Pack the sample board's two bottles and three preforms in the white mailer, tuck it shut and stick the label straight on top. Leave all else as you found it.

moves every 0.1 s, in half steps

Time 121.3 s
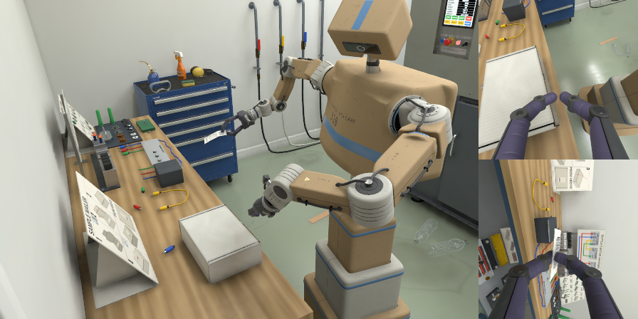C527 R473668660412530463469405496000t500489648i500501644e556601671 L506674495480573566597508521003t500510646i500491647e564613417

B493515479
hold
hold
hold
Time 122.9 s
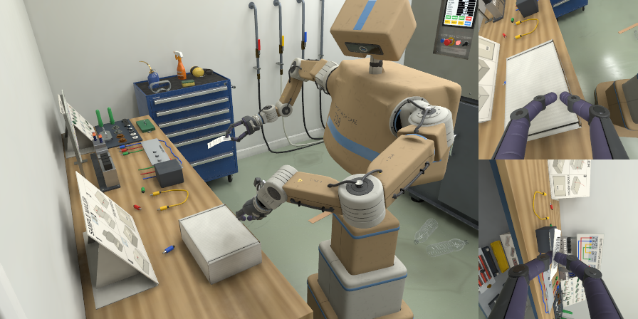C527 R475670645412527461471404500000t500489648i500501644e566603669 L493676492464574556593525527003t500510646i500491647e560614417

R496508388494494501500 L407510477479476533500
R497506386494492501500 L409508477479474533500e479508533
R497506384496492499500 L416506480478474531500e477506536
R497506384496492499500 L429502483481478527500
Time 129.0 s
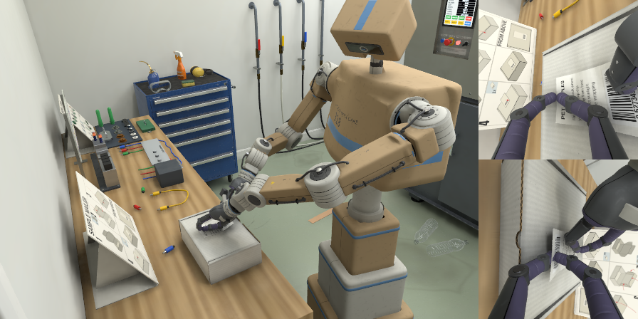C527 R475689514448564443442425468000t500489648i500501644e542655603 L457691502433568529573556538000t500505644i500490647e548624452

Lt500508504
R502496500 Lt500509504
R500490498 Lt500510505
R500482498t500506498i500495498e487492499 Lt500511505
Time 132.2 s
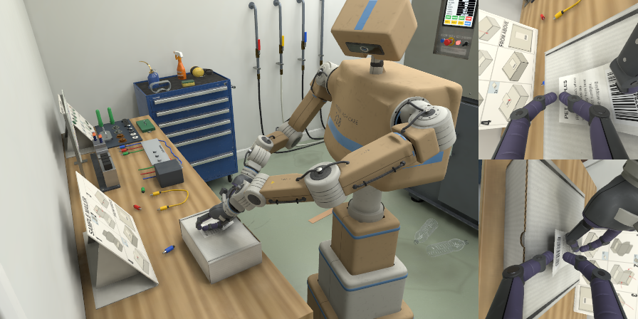C527 R478687515448564443442425468013t500485646i500515646e542655605 L457690502432568529573556538002t500509645i500490647e548623452

R502496498
hold
hold
hold
R507498503
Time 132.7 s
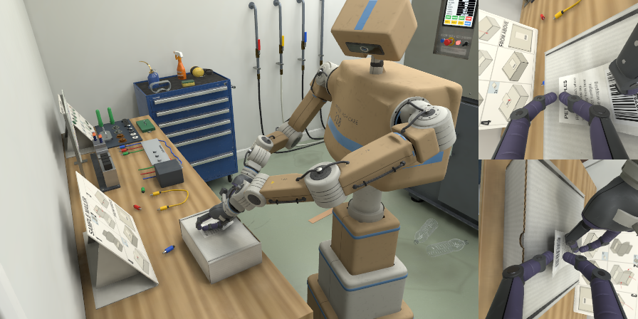C527 R478687515448564443442425468013t500485646i500515646e542655605 L457690502432568529573556538002t500509645i500490647e548623452

R511498504
R518498508 Lt500516505
R525496513 L506512499
R532494517 L515512503
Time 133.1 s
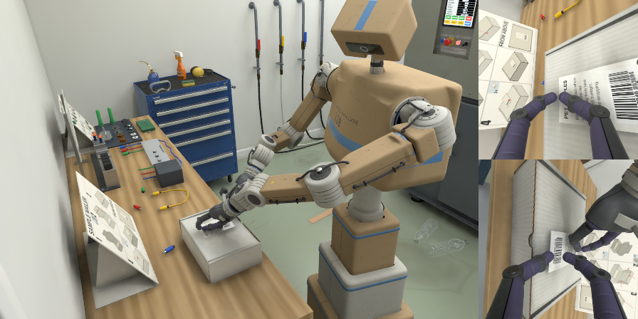C527 R481687516448564443442425468013t500485646i500515646e544656607 L457690502432568529573556538002t500509645i500490647e548623452

R533490521t500494500i500506500 L528512508t500515505e504504489
R526480535t500482500i500518500 L543510517e504504483
R515464552t500473500i500527500 L549508520t500517506
R506452566 L550508524
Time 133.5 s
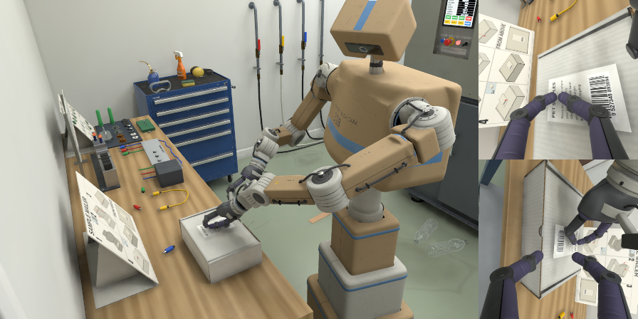C527 R486681525448564443443425468054t500464646i500534647e547657614 L463690505432567529573557538001t500508645i500490647e549624448

R502448573497502497500 L548508522
R496452575492510490500e482472547 L548510522500502498500
R489458572486518485500 L548510522t500517505
R484462567484520481500 L543510519
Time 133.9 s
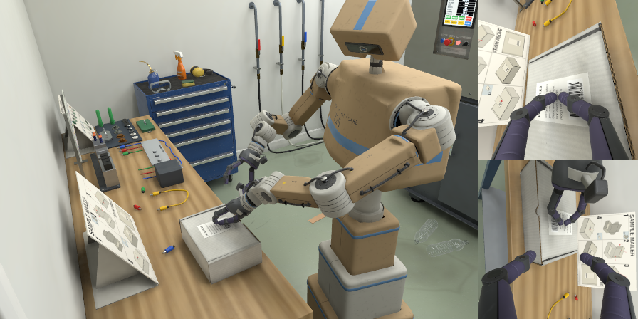C527 R484672540448563443435427479069t500457646i500542646e545652624 L471690510432567529573557538001t500508645i500490647e551626445

R484460565483522479500 L538506516
R484462565483522479500 L526490509t500517505
R484462565481522480500 L516472500500500498500
R484460565481522480500e490454556 L519452486503496497500e498478474
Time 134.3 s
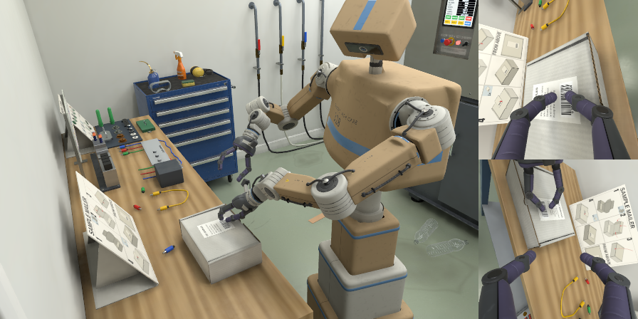C527 R480665554448564443423436499069t500457646i500542646e543646633 L476687511433568529573556538015t500522650i500490647e552626443

R485460563481522480500e492448557 L530438469509492496500t500511500i500494500e504476452
R488464556484522481500e498456548 L549436444517484492500t500509497i500482500e521482430
R490470547486518485500e502464538 L563436425521478491500t500509496i500477500e537490416
R495480526492510492500e501478522 L572440417524476489500t500505497i500482500e545490414
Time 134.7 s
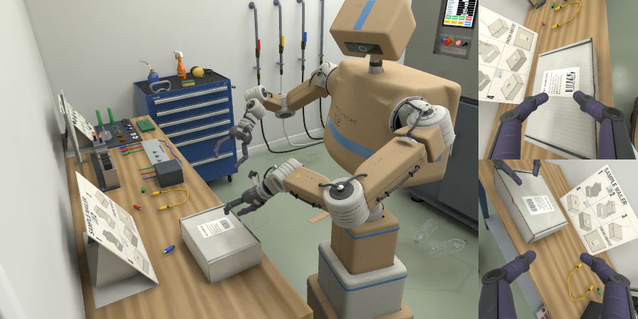C527 R477659565448564443417447517069t500457646i500542646e542636643 L486675500433568529570547553043t500533647i500473647e556623430

R500492510 L572442419524476489500e546484418
L562450429521478491500e541480434
L547460445515484493500
L528476469509490494500
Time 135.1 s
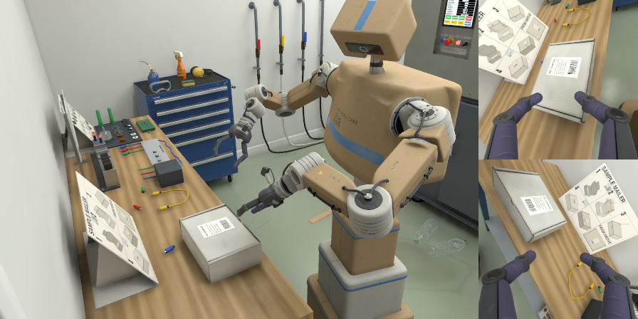C527 R477658566448564443417447517069t500457646i500542646e543635645 L496667488433568529565536567050t500534646i500467647e564620415

L512488487503496497500
hold
L502498500
hold
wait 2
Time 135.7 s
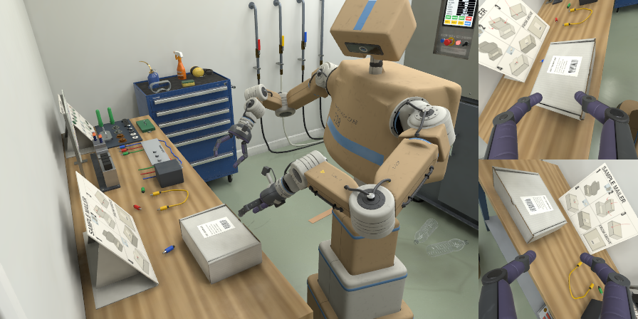C527 R477659566448564443417447517069t500457646i500542646e543635645 L497666487433568529564534569050t500534646i500467647e565619414

R504496499 L506498499
hold
hold
hold
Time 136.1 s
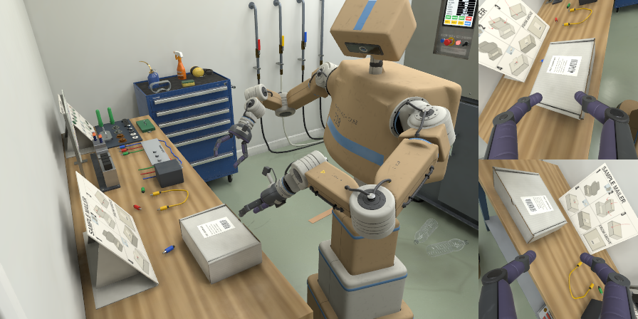C527 R477658566448564443417447517069t500457646i500542646e543635645 L498666487433568529564534568050t500534646i500467647e565619414

hold
hold
L502496500
hold
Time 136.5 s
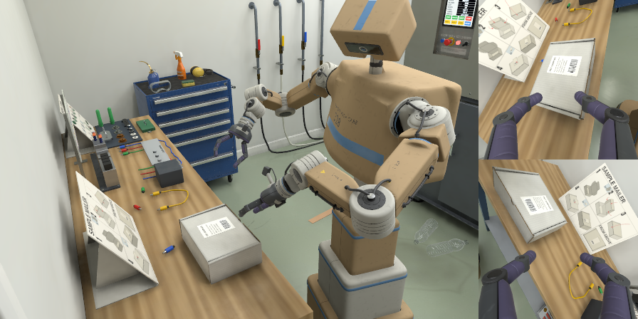C527 R477658566448564443417447517069t500457646i500542646e543635645 L497666487433568529564534568050t500534646i500467647e565619414

hold
hold
hold
hold
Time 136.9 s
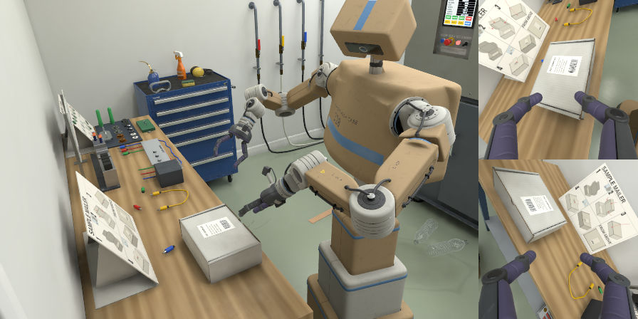C527 R477658566448564443417447517069t500457646i500542646e543635645 L497666487433568529564534568050t500534646i500467647e565619414

done
